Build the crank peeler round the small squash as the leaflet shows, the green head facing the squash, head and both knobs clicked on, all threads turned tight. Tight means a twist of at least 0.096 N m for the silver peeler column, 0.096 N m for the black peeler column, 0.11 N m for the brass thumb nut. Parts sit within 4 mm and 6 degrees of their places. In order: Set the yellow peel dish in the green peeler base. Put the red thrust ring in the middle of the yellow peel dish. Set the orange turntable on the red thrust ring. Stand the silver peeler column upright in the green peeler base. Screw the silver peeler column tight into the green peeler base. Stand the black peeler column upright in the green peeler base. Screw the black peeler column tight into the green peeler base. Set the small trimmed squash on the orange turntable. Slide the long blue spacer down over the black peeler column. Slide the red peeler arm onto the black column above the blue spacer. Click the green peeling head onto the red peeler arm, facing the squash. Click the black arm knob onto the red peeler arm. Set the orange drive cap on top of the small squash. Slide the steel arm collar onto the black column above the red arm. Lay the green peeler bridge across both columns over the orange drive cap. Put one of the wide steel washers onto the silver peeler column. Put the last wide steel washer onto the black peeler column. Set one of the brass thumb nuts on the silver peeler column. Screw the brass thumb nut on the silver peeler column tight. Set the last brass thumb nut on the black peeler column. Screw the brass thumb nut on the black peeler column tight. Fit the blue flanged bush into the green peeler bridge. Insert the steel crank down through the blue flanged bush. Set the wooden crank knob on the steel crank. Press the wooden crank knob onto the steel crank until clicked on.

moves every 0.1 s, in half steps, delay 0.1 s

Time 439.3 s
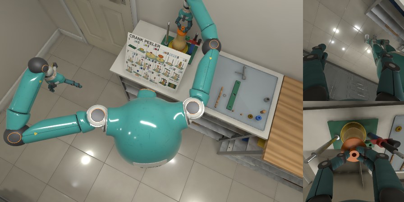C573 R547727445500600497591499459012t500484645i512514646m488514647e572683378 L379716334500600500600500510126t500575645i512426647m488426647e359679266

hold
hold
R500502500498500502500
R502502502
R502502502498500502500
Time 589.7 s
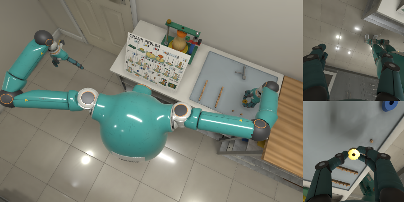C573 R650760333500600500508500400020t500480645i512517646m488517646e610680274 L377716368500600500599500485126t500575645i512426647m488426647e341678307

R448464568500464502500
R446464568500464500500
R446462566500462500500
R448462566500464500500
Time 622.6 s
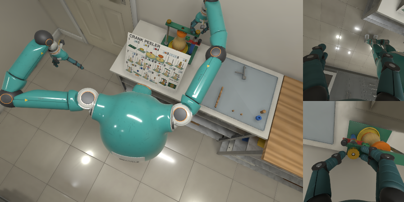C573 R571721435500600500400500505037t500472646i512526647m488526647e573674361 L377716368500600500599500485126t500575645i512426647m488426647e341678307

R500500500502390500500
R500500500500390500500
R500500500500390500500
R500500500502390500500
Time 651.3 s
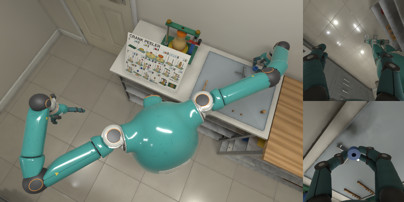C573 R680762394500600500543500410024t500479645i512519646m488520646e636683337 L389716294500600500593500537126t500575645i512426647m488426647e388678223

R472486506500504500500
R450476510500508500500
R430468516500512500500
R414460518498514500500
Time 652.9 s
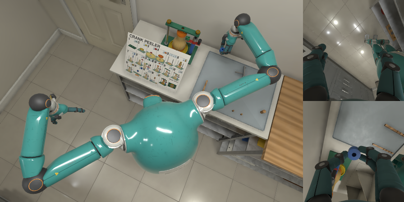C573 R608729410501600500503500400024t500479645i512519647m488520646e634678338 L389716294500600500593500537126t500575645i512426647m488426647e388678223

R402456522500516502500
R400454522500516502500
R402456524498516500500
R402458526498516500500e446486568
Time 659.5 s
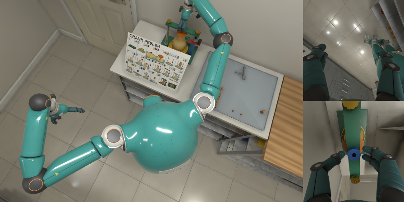C573 R548722445501600499459500409043t500470645i512530647m488529646e586678383 L389716294500600500593500537126t500575645i512426647m488426647e388678223

R500480500
R500470500
R500468500
R500472500
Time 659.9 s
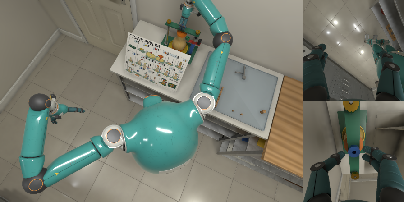C573 R548717445500600499459500409043t500470645i512530647m488529646e585677383 L389716294500600500593500537126t500575645i512426647m488426647e388678223

R500478500
R500486500
hold
hold
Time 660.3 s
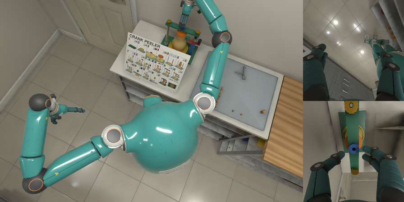C573 R548713446500600499459500409043t500470645i512530647m488529646e583675383 L389716294500600500593500537126t500575645i512426647m488426647e388678223

hold
R518496494500506500500t500504500i500495500m500496500
R540492486500512500500
R568488476500518500500t500504500i500495500m500496500
R586486468500522500500t500504500i500495500m500496500
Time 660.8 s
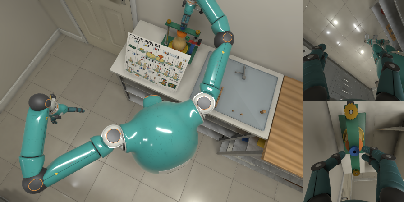C573 R552712444501600500455500411037t500472645i512527647m488527646e587674382 L389716294500600500593500537126t500575645i512426647m488426647e388678223

R596484464500526500500t500504500i500495500m500496500
R598482462500526500500t500504500m500496500
R600482462500526500500t500501500i500499500m500499500
R600484462500528500500t500506499i500495499m500495499
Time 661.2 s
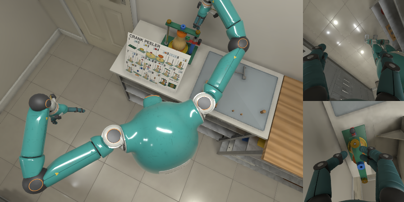C573 R572709437500600500440500420028t500477645i512521647m488522646e603674373 L389716294500600500593500537126t500575645i512426647m488426647e388678223

R600492464500528500500t500501500i500498500m500499500
R602500464498528500500t500507498i500494498m500494499
R602512462498530500500t500499501i500501501m500500501
R598522464500530500500
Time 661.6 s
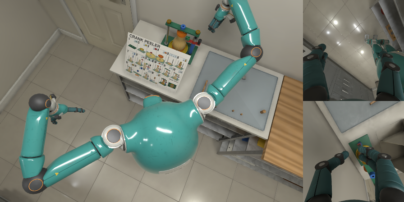C573 R594707429500600500424500435021t500480644i512518646m488520646e617674362 L389716294500600500593500537126t500575645i512426647m488426647e388678223

R596532464500530500500i500503501
R594542466500530500500
R588552468500530500500
R584562470500530500500
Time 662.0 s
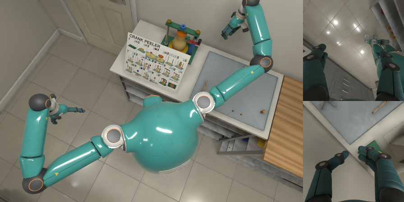C573 R615713421500600500411500454023t500479645i512519647m488520647e627677350 L389716294500600500593500537126t500575645i512426647m488426647e388678223

R578568472500528500500
R574572474500526500500
R572576474500526500500
R572578474500528500500
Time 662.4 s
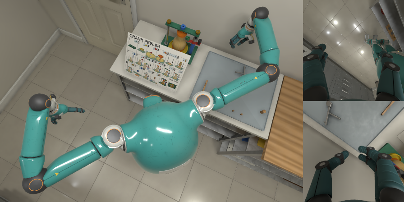C573 R633728414500600500403500474023t500479645i512520647m488520647e633678340 L389716294500600500593500537126t500575645i512426647m488426647e388678223

R572578474500528500500
R572578474500528500500
R572576474502526500500e508512490
R570574474502526500500
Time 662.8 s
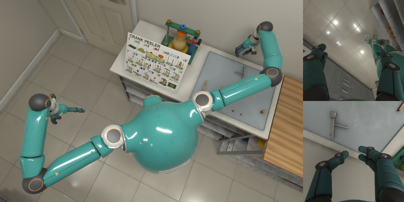C573 R648745408500600500400500494023t500479645i512520647m488520647e635679335 L389716294500600500593500537126t500575645i512426647m488426647e388678223

R564568478500524500500
R558562478500522498500
R546550484500518498500
R536538486500514500500
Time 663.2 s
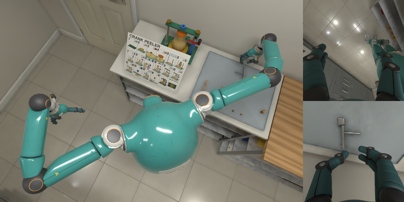C573 R664762402500600500401500514023t500479645i512520647m488520647e635682337 L389716294500600500593500537126t500575645i512426647m488426647e388678223

R522524492500508500500
R512514496500504500500
R508510498
R506508498500502500500
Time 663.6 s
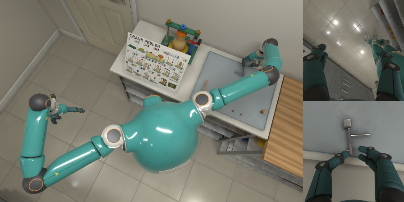C573 R668766401500600500402500520023t500479645i512520647m488520647e635682339 L389716294500600500593500537126t500575645i512426647m488426647e388678223

R504504498
hold
R500500500
hold
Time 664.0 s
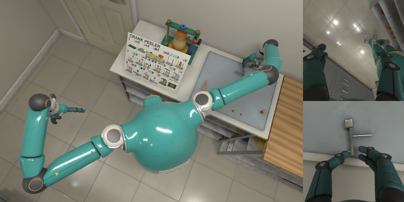C573 R669767400500600500402500521023t500479645i512520647m488520647e635683339 L389716294500600500593500537126t500575645i512426647m488426647e388678223

hold
R504520504500500498500
R510540508
R508548506
R504546502
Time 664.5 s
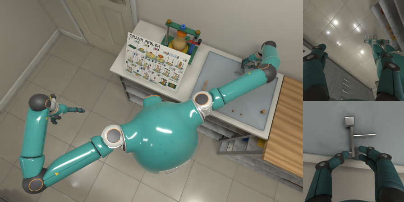C573 R671773402501600500402501521023t500479645i512520647m488520647e634684342 L389716294500600500593500537126t500575645i512426647m488426647e388678223

R502536500
R502526500
R500514500
hold
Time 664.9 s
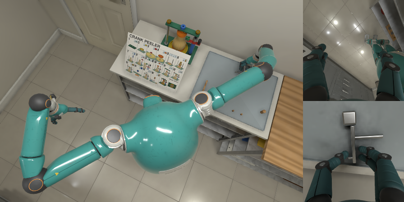C573 R671780402501600500402501521023t500479645i512520647m488520647e632687347 L389716294500600500593500537126t500575645i512426647m488426647e388678223

hold
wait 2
Rt500504500i500495500m500495500
Rt500505500
Rt500505500i500495500m500494500
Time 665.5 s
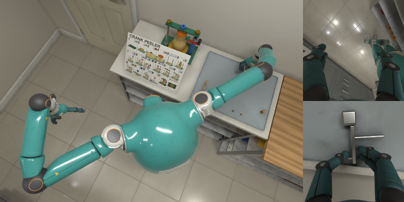C573 R671780402501600500402501521020t500481646i512518647m488518647e632687347 L389716294500600500593500537126t500575645i512426647m488426647e388678223

Rt500505500i500495500m500494500
Rt500505500i500495500m500494500
Rt500505500i500495500m500494500
Rt500505500i500494500m500494500
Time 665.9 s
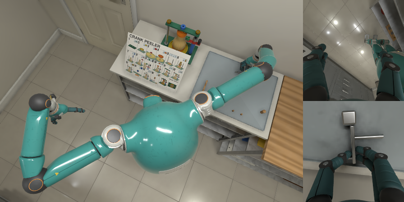C573 R671780402501600500402501521008t500487646i512512647m488511647e632687347 L389716294500600500593500537126t500575645i512426647m488426647e388678223

Rt500501500i500494500m500499500
Rt500506497i500495498m500494497
Rt500518491i500488494m500486493
Rt500528484i500480489m500479489
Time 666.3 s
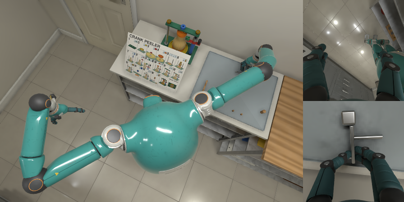C573 R671780402501600500402501521003t500488646i512509647m488509647e632687347 L389716294500600500593500537126t500575645i512426647m488426647e388678223

Rt500529482i500478488m500477488
R500498500m500476488
R500486500t500528483
R502470500
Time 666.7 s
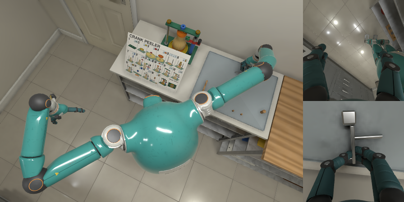C573 R671780402501600500402501521002t500490645i512509647m488509647e632687347 L389716294500600500593500537126t500575645i512426647m488426647e388678223

R502464502i500477487
R502466500
R500474500
R500484500
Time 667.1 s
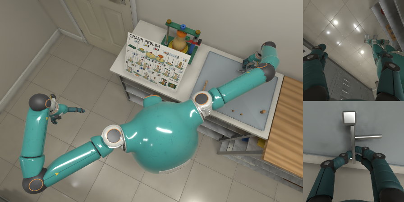C573 R671773402501600501402501521002t500490645i512509647m488509647e633685344 L389716294500600500593500537126t500575645i512426647m488426647e388678223

R500492500
R500496500
hold
hold
B500501500
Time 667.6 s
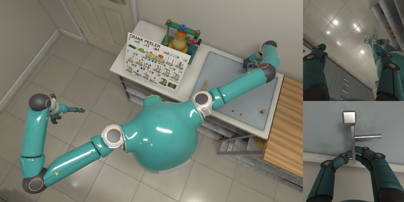C573 R671771402501600501402501521002t500490645i512509647m488509647e634684343 L389716294500600500593500537126t500575645i512426647m488426647e388678223

R500498500 B500505500
B501510500
B501515499
B501520499
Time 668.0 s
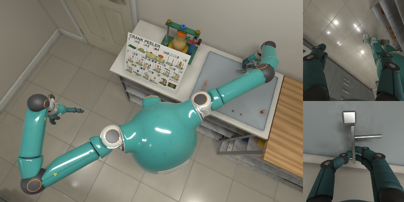C573 R669772401501600501402500521002t500490645i512509647m488509647e632684343 L387716294500600500593500537126t500575645i512426647m488426647e386678223

B501525499
B502528500
B502531499
B502534499
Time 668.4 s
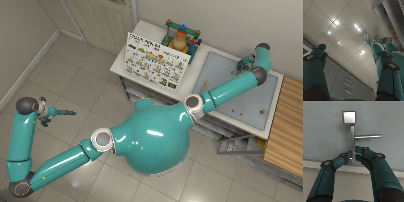C573 R658771397501600501402501521002t500490645i512509647m488509647e622684339 L376716290500600500593500536126t500575645i512426647m488426647e377678220

B502535499
B502535499
B502536499
B502536499
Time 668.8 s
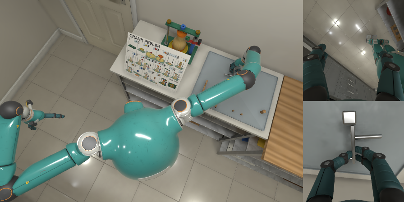C573 R644771392501600501402501521002t500490645i512509647m488509647e608684334 L361716286500600500593500536126t500575645i512426647m488426647e362678215

B502535499
B502532499
B502529499
B501525500
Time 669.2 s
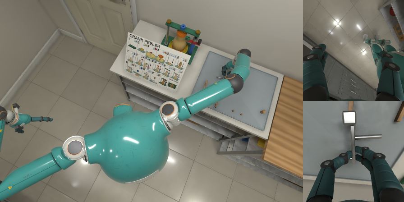C573 R630771387501600501402501522002t500490645i512509647m488509647e593684329 L347716282500600500593500536126t500575645i512426647m488426647e347678211

B501522500
B501517499
B501512499
B500507500
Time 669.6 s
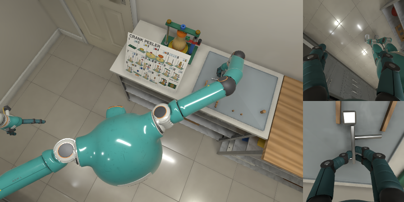C573 R622771384501600501402501522002t500490645i512509647m488509647e584684326 L338716279501600500593500536126t500575645i512426647m488426647e338678208

hold
hold
hold
hold
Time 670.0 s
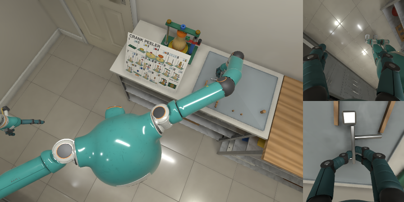C573 R621771383501600501402501522002t500490645i512509647m488509647e583684325 L338716279500600500593500536126t500575645i512426647m488426647e336678208

hold
hold
hold
R494494504498496498500
R488488508498492494500
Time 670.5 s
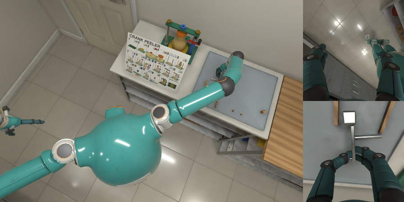C573 R621771383501600501402501522002t500490645i512509647m488509647e583684325 L338716279500600500593500536126t500575645i512426647m488426647e336678208

R482480510498486492500
R478474512498482488500
R470466518498476484500
R464460524498472482500
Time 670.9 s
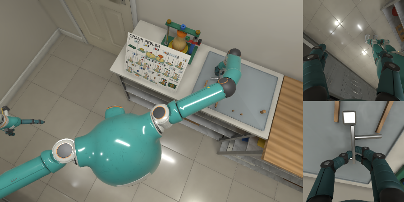C573 R618768386507600500401507512002t500490645i512509647m488509647e583683323 L338716279500600500593500536126t500575645i512426647m488426647e336678208

R460456528500468480500
R460456526500468478500t500527484i500476486
R460456526502468478500
R460456524504468478500
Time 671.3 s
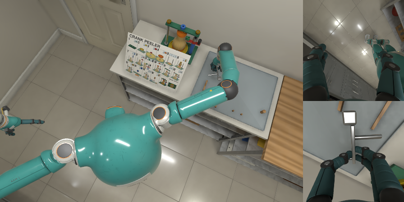C573 R610759391522598503403522489002t500490645i512509647m488508647e584681319 L338716279500600500593500536126t500575645i512426647m488426647e336678208

R462456524504468480500
R460456524506468480500
R460458524508468480500
R462458524508468480500
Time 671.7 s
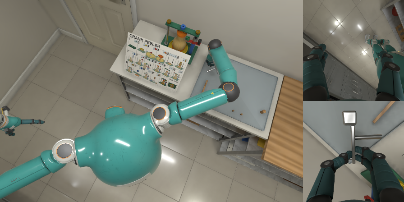C573 R601749397535593514413538468002t500490645i512509647m488508647e584679316 L338716279500600500593500536126t500575645i512426647m488426647e336678208

R462458524508468482500
R462458524510468482500
R462458522512468482500
R462458524514468484500
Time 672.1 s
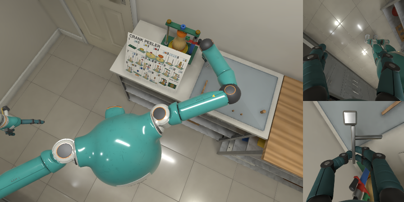C573 R593740403543585530430552452002t500490645i512509647m488508647e585678314 L338716279500600500593500536126t500575645i512426647m488426647e336678208

R462458524514468484500
R462458524514468484500e506504484
R464458524516468486500
R464458524516468488500
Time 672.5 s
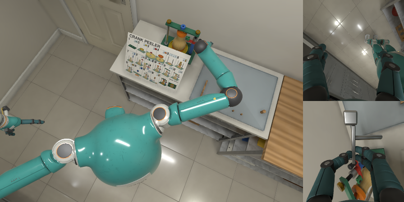C573 R585731409543576549450565443002t500490645i512509647m488508647e586678310 L338716279500600500593500536126t500575645i512426647m488426647e336678208

R464458522516470488500
R464456524518468488500
R464458524520468490500
R466458524520468492500
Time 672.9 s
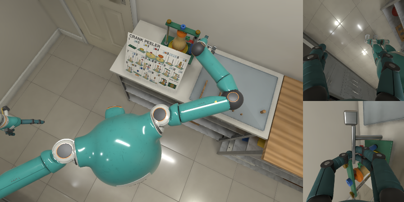C573 R577721415535565568470576443002t500490645i512509647m488508647e586678307 L338716279500600500593500536126t500575645i512426647m488426647e336678208

R464458524520468492500
R466460524522468494500
R468462522522468496500
R468464522522468496500
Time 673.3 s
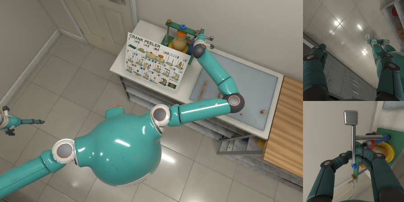C573 R568711421517549585489587452002t500490645i512509647m488508647e587678302 L338716279500600500593500536126t500575645i512426647m488426647e336678208

R468468524522468496500
R470474522520468498500t500526485i500475485m500477488
R474476522522468500500
R474478522522468502500
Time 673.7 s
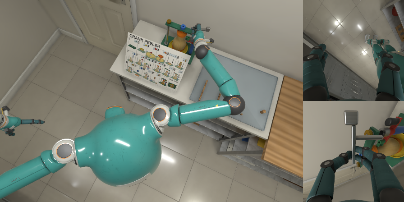C573 R561705426499537593500593463002t500490645i512509647m488508647e587678301 L338716279500600500593500536126t500575645i512426647m488426647e336678208

R474480520522468504500
R472484522522468504500
R464488528522468504500
R456492534520470506500
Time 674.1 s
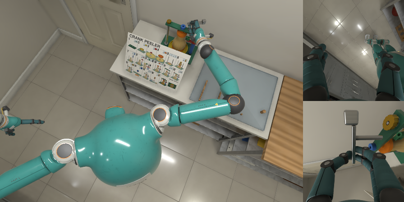C573 R555701431475521595505598480002t500490645i512509646m488508647e587679303 L338716279500600500593500536126t500575645i512426647m488426647e336678208

R458500534518470508500
R464508528516474508500
R472514522514480506500
R480512516512484504500
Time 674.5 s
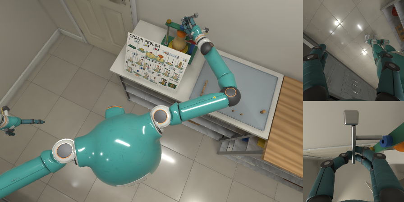C573 R545701437454507588502600493002t500490645i512509646m488508647e586683314 L338716279500600500593500536126t500575645i512426647m488426647e336678208

R488510508508490502500
R494508504504494502500
hold
R500502500
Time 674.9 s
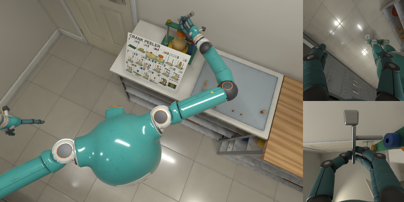C573 R542703440446500584500600500002t500490645i512509646m488508647e584682319 L338716279500600500593500536126t500575645i512426647m488426647e336678208

R498500500
hold
hold
hold
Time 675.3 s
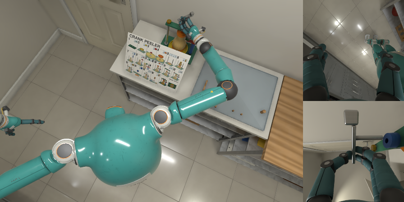C573 R542704440446500584500600500002t500490645i512509646m488508647e584682320 L338716279500600500593500536126t500575645i512426647m488426647e336678208

hold
R496500496500500494500
R494500494498500490500
R494502494496500488500
R494502496496500488500
